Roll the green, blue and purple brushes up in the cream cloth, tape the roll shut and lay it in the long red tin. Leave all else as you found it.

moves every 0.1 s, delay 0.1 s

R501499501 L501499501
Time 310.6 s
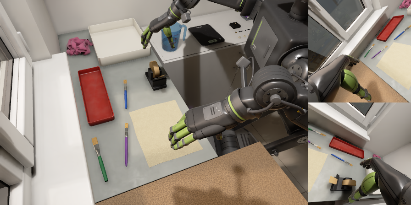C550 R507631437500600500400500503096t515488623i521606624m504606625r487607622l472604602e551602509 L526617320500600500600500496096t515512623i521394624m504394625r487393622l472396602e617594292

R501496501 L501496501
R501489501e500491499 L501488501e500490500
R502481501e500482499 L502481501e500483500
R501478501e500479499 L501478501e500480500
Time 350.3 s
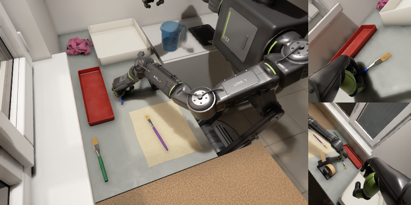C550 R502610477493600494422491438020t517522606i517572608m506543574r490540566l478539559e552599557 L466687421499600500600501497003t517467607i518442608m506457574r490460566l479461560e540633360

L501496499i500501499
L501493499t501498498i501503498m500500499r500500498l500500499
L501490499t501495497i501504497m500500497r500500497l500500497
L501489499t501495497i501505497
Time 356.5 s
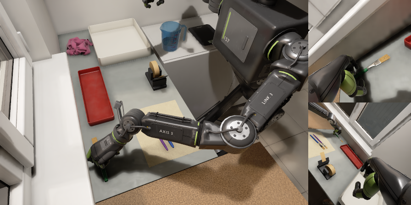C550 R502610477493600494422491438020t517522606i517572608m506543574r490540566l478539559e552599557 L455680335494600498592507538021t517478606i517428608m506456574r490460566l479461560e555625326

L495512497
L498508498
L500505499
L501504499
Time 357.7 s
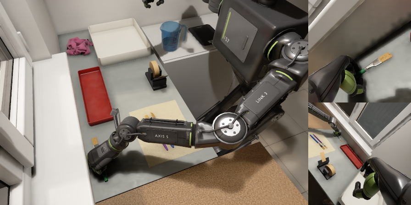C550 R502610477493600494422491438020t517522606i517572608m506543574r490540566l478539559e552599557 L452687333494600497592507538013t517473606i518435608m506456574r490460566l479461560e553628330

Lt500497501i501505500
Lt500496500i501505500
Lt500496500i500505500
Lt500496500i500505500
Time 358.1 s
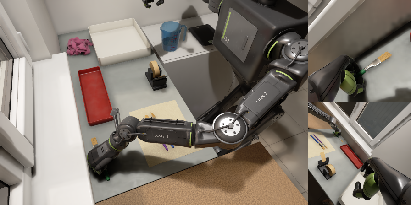C550 R502610477493600494422491438020t517522606i517572608m506543574r490540566l478539559e552599557 L452687333494600497592507538006t517470606i519441608m506456574r490460566l479461560e553628330

Lt500496500i500505500
Lt500499499i500502498
Lt501497498i501504497m500500498r500500498l500500498
Lt501495497i501506496m500500497r500500497
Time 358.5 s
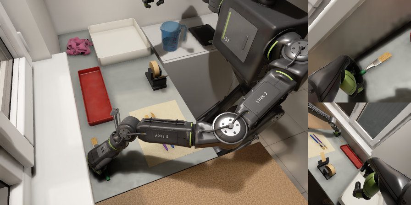C550 R502610477493600494422491438020t517522606i517572608m506543574r490540566l478539559e552599557 L452687333494600497592507538004t517468607i518443608m507456574r490460566l479461560e553628330

Li501505497m500500497l501500497
Lt500495498i501507497m500500497r500500497
Lm500500497r500500497l501500498
Lm500500497l500500498
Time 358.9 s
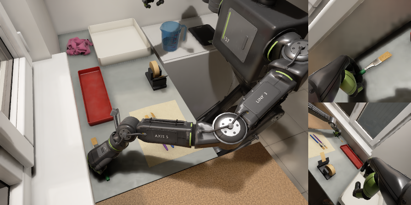C550 R502610477493600494422491438020t517522606i517572608m506543574r490540566l478539559e552599557 L452687333494600497592507538002t518467606i518443608m507456570r490460562l479461557e553628330

Lm500500497r500500497l500500498
hold
Lm500500497r500499497l500499498
hold
Lm500500497r500499498l500499498
hold
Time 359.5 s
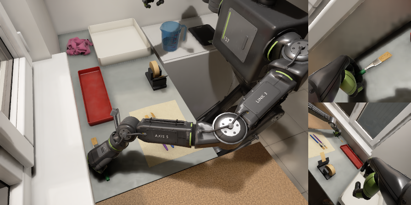C550 R502610477493600494422491438020t517522606i517572608m506543574r490540566l478539559e552599557 L452687333494600497592507538002t518466606i518443608m507456565r490459558l479459553e553628330

hold
L501497499m500499499r499499499l500499499
L502495499
L504492501
L506491502r500498499
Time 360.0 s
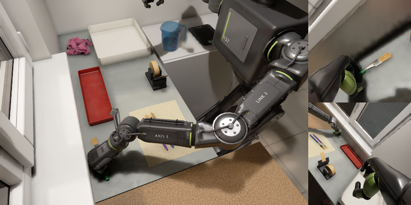C550 R502610477493600494422491438020t517522606i517572608m506543574r490540566l478539559e552599557 L452687333494600497592507538002t517467606i518443608m507455563r490458557l478458552e553628330

L508490501
L509489502
L510487502
L509488503e505493492
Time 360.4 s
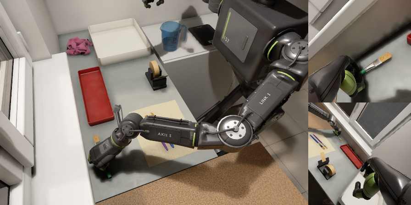C550 R502610477493600494422491438020t517522606i517572608m506543574r490540566l478539559e552599557 L455683334493600497592507538003t517467606i518443608m507455563r490457556l478458551e555627327

L506492501500501500500
hold
hold
hold
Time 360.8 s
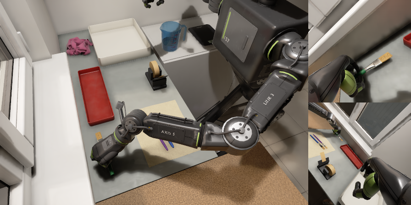C550 R502610477493600494422491438020t517522606i517572608m506543574r490540566l478539559e552599557 L457680335493600497592507537003t517467606i518443608m507455563r490457556l478458551e557625324

L507491503
L515483507500500501500
L528482513499501502500
L539486520499502502500
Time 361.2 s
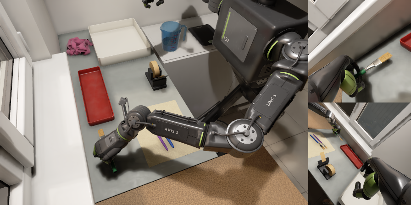C550 R502610477493600494422491438020t517522606i517572608m506543574r490540566l478539559e552599557 L461676337492600497592508537003t517467606i518443608m507455563r490457556l478458551e559624322

L545490523499503502500
L546493524e524499483
L546497524500503501500e523499485
L546500525500503502500e522502488
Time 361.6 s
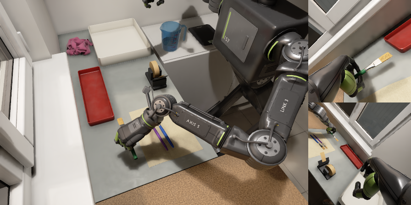C550 R502610477493600494422491438020t517522606i517572608m506543574r490540566l478539559e553599557 L479672347489599496593512534003t517467606i518443608m507455563r490457556l478458551e570624313

L547503525499503502500
L546505525
L545510524500502501500
L543514522500503502500
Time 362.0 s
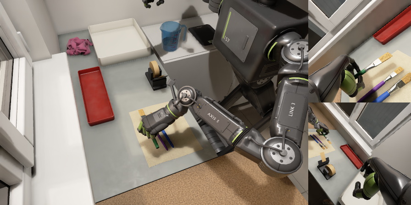C550 R502610477493600494422491438020t517522606i517572608m506543574r490540566l478539559e552599557 L499673358486599495594515530003t517467606i518443608m507455563r490457556l478458551e579626309

L537516519e513511499
L529517515500501501500e508510501
L517517510500501500500
L507516503
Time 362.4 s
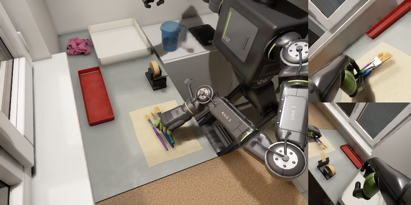C550 R502610477493600494422491438020t517522606i517572608m506543574r490540566l478539559e552599557 L513680365483598495594518528003t517467606i518443608m507455563r490457556l478458551e585631308

L501513500
L501510500
L501505500
hold
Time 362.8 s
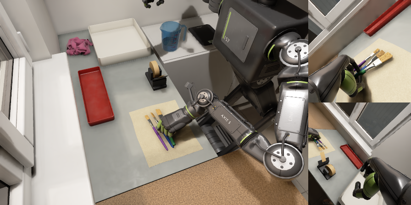C550 R502610477493600494422491438020t517522606i517572608m506543574r490540566l478539559e552599557 L513685366483598496595518527002t517467606i518443608m507455563r490457556l478458551e586634309

hold
hold
L502501499t500497498i501506498
L503500500t500499499i500502499
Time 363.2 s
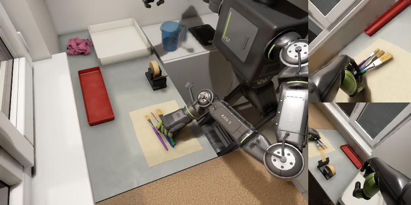C550 R502610477493600494422491438020t517522606i517572608m506543574r490540566l478539559e552599557 L514685366483598496595518527002t517467606i519443608m507455563r490457556l478458551e586634309

L503497500t500501500i500499500
L503493500t500504501i500497499
L502487500t500506501i500496499
L501482500t499512500i498485499m500501505r500502503l501502502
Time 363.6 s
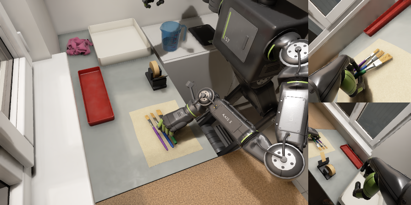C550 R502610477493600494422491438020t517522606i517572608m506543574r490540566l478539559e552599557 L515683366484599496595517527006t517469607i518441608m507455563r490457556l478458551e586634309

L501479499t499509500i498488500m500501506r500501503l500501503
L501479499t500505499m500500506r500502507l501502506
L501486499t500500499m500500506r500501503
L501494500m500500505r500503504l500500503
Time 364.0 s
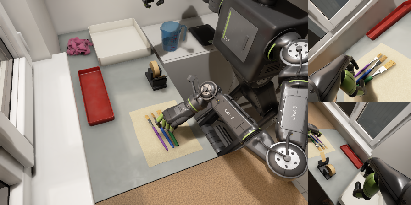C550 R502610477493600494422491438020t517522606i517572608m506543574r490540566l478539559e552599557 L514675366483599496595517527022t517479607i517428607m507456569r490459561l479460556e585631308

Lm499501504r500501503l500500502
Lr500501503l500500502
Lm500500501
Lt500502504i500497506m500500505r500499501
Lt501510513i501486515m499498521r500499501
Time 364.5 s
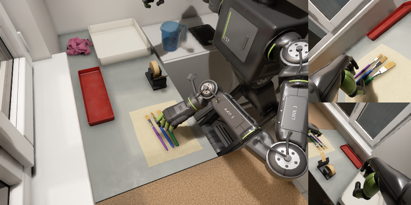C550 R502610477493600494422491438020t517522606i517572608m506543574r490540566l478539559e552599557 L514674366484599496595517527020t517478606i517428607m506457574r490461565l479461559e585631308

Lt501523517i504474517m499477542
Lt500530513i506472510m500445545
Lt500524504i505484502m501446529
Lt498513499i504494499m501460509
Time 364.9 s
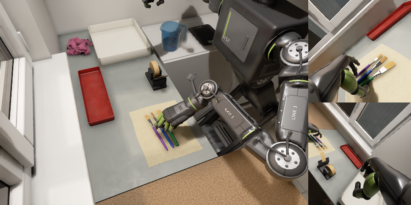C550 R502610477493600494422491438020t517522606i517572608m506543574r490540566l478539559e552599557 L514674366484599496595517527065t518499624i520402625m505436617r490460566l479461559e585631308

Lt498505499i502497499m501482500
hold
hold
hold
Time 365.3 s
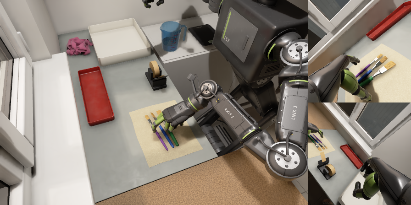C550 R502610477493600494422491438020t517522606i517572608m506543574r490540566l478539559e552599557 L514675366484599496595517527096t515513623i524395624m506395626r490460566l479461559e585631308

Rt500500501i500501502m500500501
Rt501496507i500507509m500501510
Rt501484516i501519517m499510531
Rt500473516i505528514m499538546
Rt500471509i504523507m500553540
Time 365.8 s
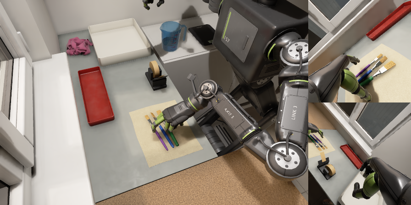C550 R502610477493600494422491438030t518517614i517580618m506544586r490540566l478539559e552599557 L514675366484599496595517527096t515512623i524394624m506394625r490460566l479461559e585631308

Rt498482502i506511501m501547520
Rt498492499i503505499m501531504
Rt498497499
Ri501502499
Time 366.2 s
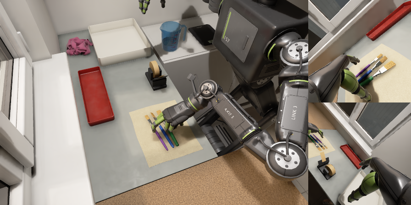C550 R502610477493600494422491438096t516489624i523604625m506599626r490540566l478539559e552599557 L514675366484599496595517527096t515512623i524394624m506394625r490460566l479461559e585631308

R502503496500499500500t499511501i501490500m500489499 L502499499500503500500t500490502i500515502m500510500
R505510487501495499500t500513501i501489500m500489500 L505498497500507500500t500488502i500516502m500512500e510490493
R507518477501490499500t500514501m500489500 L509498495500513499500t500486501i500514501m500511500
R509526467501486500500t500511500i500491499m500488500 L511498493500518498500t499489500i500510500m500511500
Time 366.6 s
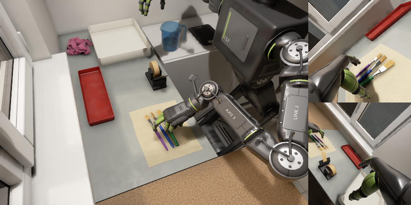C550 R503612475494600495424492435083t515497625i524594626m506596625r490540566l478539559e551599556 L515674366483599496596517523086t516505625i524406626m506402626r490460566l479461559e587629306

R511530461501483500500t500512500i500488500m500488500 L513497491500522497500t499491500i500509500m500512500
R512530459501482499500t500512500i500487500m500488500 L514497491500523497500t500490500i500510500m500512500
R512529458501481499500t500511500i500487500m500488500 L514498492500523497500t500490500i500510500m500512500
R513527457501481499500t500510500i500489500m500488500e460509477 L513498492500523497500t500491500i500511500m500512500
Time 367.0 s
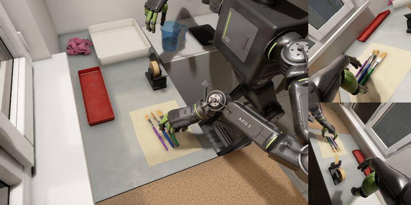C550 R507625459496600495441494419056t515511625i524581625m506583625r490540566l478539559e540601552 L520674362487599500599513493060t515492625i524418626m506416626r490460566l479461559e600620301

R513524455501480499500t500509500i500495500m500495500e457509470 L513498492500523497500t500491500i500506500m500510500
R513521454501480500500t500502500i500496500m500495500 L514499492499524498500t500491500i500505500
R513520453501480500500t500503500 L514500492499524498500t500498499i500504499m500502499
R514519453501479500500t500505499i499496500m500495499 L514499492499523498500t501486497i499509498m500509498r500500498l500500499
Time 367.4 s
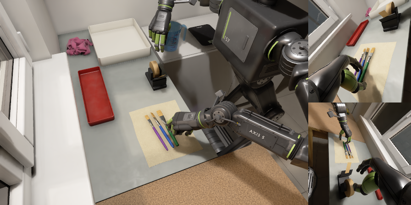C550 R512636440499600497468496405036t515522625i524572625m506573626r490540566l478539559e522606539 L526673359492600503591509459038t515481625i524428626m506428626r490460566l479461559e609613299

R514519453501479500500t500502500i500499500m500499500 L514501493499523497500t500498500i500500499m500501500r500500501l500500501
R514519453501479500500 L514502493498524498500i500498500r500500501
R514521455501480500500i500501500 L514503494498524498500
R513526458500481500500i500501500 L514503494498524498500t500502500
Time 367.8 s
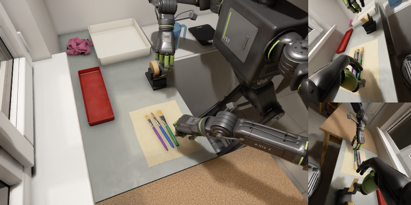C550 R518645419500600499499499400031t515524624i524569625m506570625r490540566l478539559e506613517 L532674355496600503572505431029t515475624i523431625m506431625r490460566l478461560e613610298

R511532464500484500500e490517460 L513504495498523498500
R509539472500487501500 L512504496498520499500
R506543482500491501500 L510503497498517499500
R503542492500496500500 L507502498499512499500
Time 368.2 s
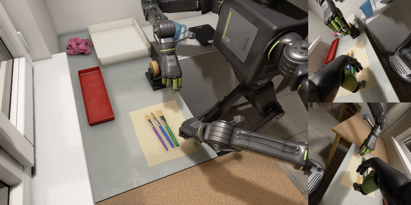C550 R522659403500600500524500403032t515523625i524570625m506570625r490540566l478539559e501621499 L537676352499600501546502411032t515477624i523430625m506430625r490460566l478461560e612610298

R501536498499499500500 L505501500499507500500
R501526501 L503500500499503500500
R501516502
R501506502500500500500 L500499501
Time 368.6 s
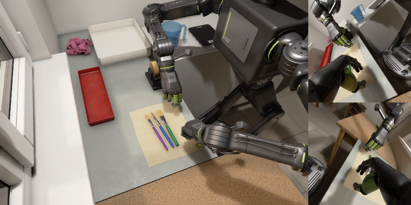C550 R523675400500600500528500404032t515523625i524570625m506570625r490540566l478539559e503629497 L539677351500600500535500406032t515477624i523430625m506430625r490460566l478461560e611611298

R500501501
hold
hold
hold
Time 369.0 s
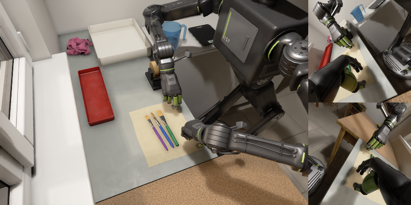C550 R523677400500600500528500404032t515523625i524570625m506570625r490540566l478539559e504630497 L539677351500600500535500406032t515477624i523430625m506430625r490460566l478461560e611611298

hold
R499499503 L500499503
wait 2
L501499501
hold
L501500501
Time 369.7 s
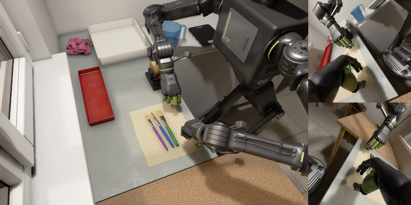C550 R523677401500600500528500404032t515523625i524570625m506570625r490540566l478539559e504630498 L539677352500600500535500406032t515477624i523430625m506430625r490460566l478461560e611611298

R505504501 L503504502e499499500
R508510501501500501500 L505510503e499499500
R507512501 L504510502
R504509501 L502508501
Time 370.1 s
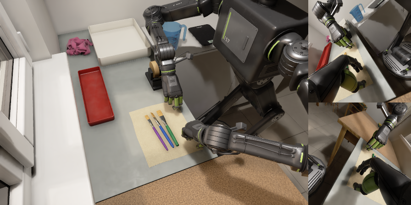C550 R525680401499600501528501404032t515523625i524570625m506570625r490540566l478539559e504631497 L540680352500600500535500406032t515477624i523430625m506430625r490460566l478461560e611611298

R502507501 L501506501
R501505501500500500500 L501504502
R501503502 L501502502
Rm501501500
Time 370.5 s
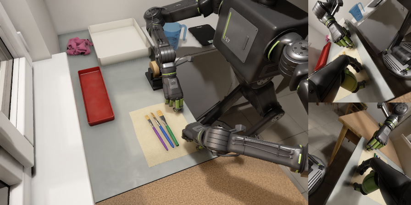C550 R525682400499600501528501404032t515523625i524570625m506570625r490540566l478539559e505633497 L540683352500600500535500406032t515477624i523430625m506430625r490460566l478461560e610611298

Lm500499500
hold
Rt500506499i500496500m500496500 Lt500495500i500503500m500504500
R501502501t500506500m500495500 L500502502
R501501501 Li500504500m500505500
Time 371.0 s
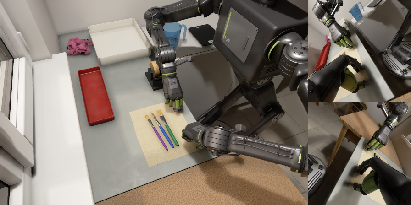C550 R525682401499600501528501404031t515524625i524570625m507570625r490540566l478539559e505633497 L540683352500600499535500406032t515477624i523430625m506431625r490460566l478461560e610611298

R500501501t500504500i500495500m500495500 L500502503t500499500i500504500m500505500
R500501500t500504500m500495500 Li500504500m500505500
R501501500t500505500i500495500m500495500 L500502504i500504500m500505500
R501501500t500504500i500494500m500495500 Li500505500m500505500
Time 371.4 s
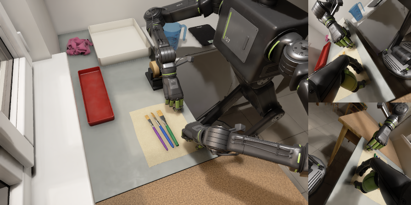C550 R525682400500600501528501404020t515530624i524566626m507563625r490540566l478539559e505633496 L540683353500600499535499406026t515477625i523434625m506437625r490460566l478461560e610611298

R501501500t500505500i500494500m500495500 L500502504i500505500m500505500
Rt500505500i500494500m500495500 Li500505500m500505500
R501501501t500505500i500493499m500495500 L501502503i500505500m500505500
R501502500t500505500m500495500 L501502503i500506500m500505500
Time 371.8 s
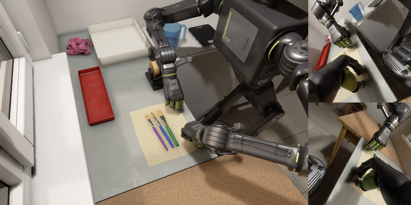C550 R526682399500600501528501404009t515536625i524562626m507557625r490540566l478539559e504634496 L540683353500600500535500406022t515477625i524438626m506443625r490460566l478461560e609612298

R501502500t500505500i499498499m500495500 L501502503i500506500m500505500
R501501501t500505500m500495500 L501503503i500507500m500505500
R501501501t500506500m500494500 Li500507500m500505500
Rt500506500 Li500506500m500505500
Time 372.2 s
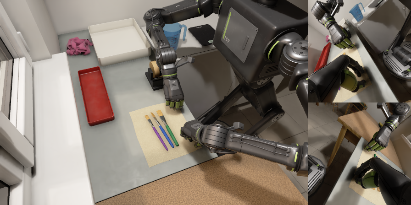C550 R526682398500600501528501404000t515540625i524559625m507551626r490540566l478539559e504634495 L539683355499600500535500406014t515476625i524444626m506449626r490460566l478461560e608612298

Rm499498499 Lt501490498i499504498m500503498r500500499l501500499
Rt501509496i500494499m499494497r500500499l501500499 Lt501483497i498507497m499506497r500500497l501500497
Rt501517494i499491498m499491496r500500497l501500497 L502502500t502478494i498507496m499508495
Rt502521492i499490497m499489495 Lr500500497
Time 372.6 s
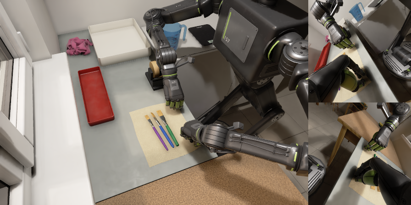C550 R526682398499600501528501404000t515543626i523557625m506549626r490540566l478539559e504634494 L539683355500600500535500406002t514471624i522454624m506453625r490460565l479461559e608612299

Rr500500497 L501501501t503484495i500502499m499508496r500500497l500500497
R501499502r500500497l501501498 L501498501i500502499r500500497
R501496502t499519492i498493497l501501498 L500495501t502486497i499503499r500500497
R500493501r500500497l500501498 L500492501t502486496r500500497l501499498
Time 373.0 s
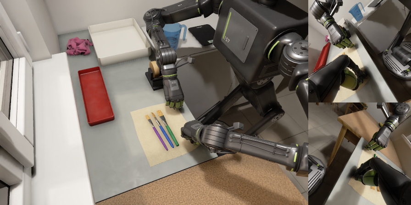C550 R526682398499600501528502404000t518546625i524554625m508547626r490540562l479539556e504634494 L540683354500600500535500406000t514464623i522457623m507456623r490460561l479460555e608612298

R499490501r500501497l500500498 L499490501t502486496i499504499l501499498
R499488501l500500498 L498489500t502486495r500499497l500499498
R499491500r500501497l500501498 L499491500l500500498
R499496500t497497500i500500501m499504500r500501500l500501500 L500495501i498504498m498503497l500499498
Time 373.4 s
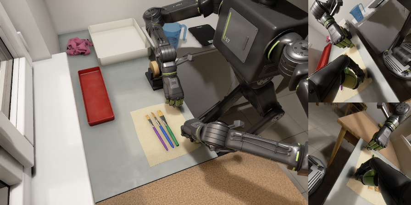C550 R525679398499600501528502404000t518546625i524555625m508547626r490541559l479540553e503632494 L539680354500600500535500406000t515463623i523456624m507456624r491460558l479459553e609611298

R500498501r500500503l500499503 Li498502498m499502497r499499499l500499499
Rt498507497i499496499m499499498r500500504 Lm499502497l500499499
Rt499509496i499495498m499497498r500501500l501500500 Lt501492498i499501499m500501499r499499498l500499499
Rt498503498i500498499m500499499r500501497l501501498 Lt500501501i500498501m500498501r500499498l500499498
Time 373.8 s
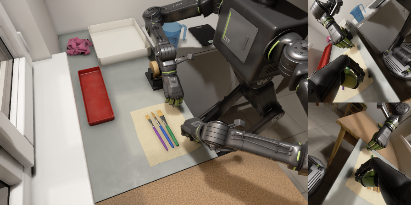C550 R525678398500600502528502404000t517544625i524555626m507549625r490541561l478540555e503631494 L539679354500600500535500406000t515460622i523453624m506454623r490459557l478458551e609611298

Rr500501498 Lt500502501m500498501r500499500l500500501
Lr500500501
R500499502t498498500i500503500m500505501r500500502l500500502 L500498501t500504501i500495501m500494501l500500503
R500498502499500500500t498487501i501510501m500515502r500498503l500499504 L500497501t500510501i501486501m500486501r500501504l501502504
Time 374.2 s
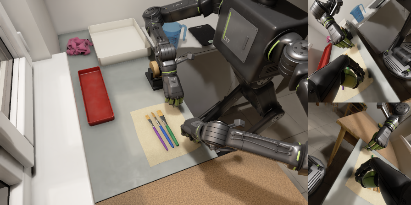C550 R525678398499600502528502404000t517544624i524554625m507549624r490542559l479541553e503631494 L539679354500600500535500406000t515462623i523451625m506452625r490458556l478458551e609611298

R500498502t498480501i500515501m501522502r500499503l500499503 L500497501t500514501i501481501m500482501r500502508l501503506
R500499503499500500500t499482500i499513500m500517500 L500497501i500485500m500484500l500502504
R500499502r500500502l500500502 Li500490500m500490500l500500502
Lr500500502l500500502
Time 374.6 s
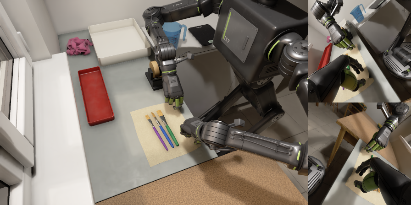C550 R525678398500600500528501404025t515528625i524568626m507568626r490541562l479540557e503631495 L538678354500600500535500406025t515474625i524434626m506434625r490460563l478461557e609611298

Rr500500502 Lr500500502
Rr500500502l500500501
R500500501 L501500501l501500501
R500504501r500500502 L500505501
R500509501501500500500l501499501 L499509502501500500500
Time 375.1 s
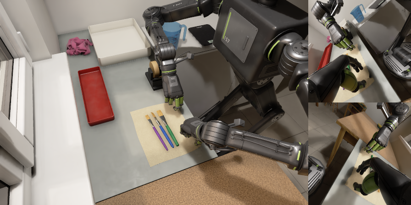C550 R525678398500600500528500404032t515524624i523570625m507571625r490541565l478540559e503631495 L538678354500600500535500406032t515477625i524429626m506430625r490460566l478461559e609611298

R500510500 L499509502
R501507500 L500506502
R501505501 L501505501
R501504502 L501504501
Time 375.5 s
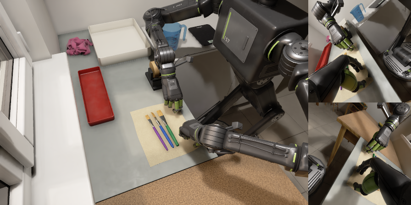C550 R524681398500600501528501404032t515524624i523570625m507571625r490541566l479539560e504633495 L538682354500600501535501406032t515477625i524429626m506430625r490460566l479461559e608612299

L500502501
hold
R500501501i501500500
Li499500499
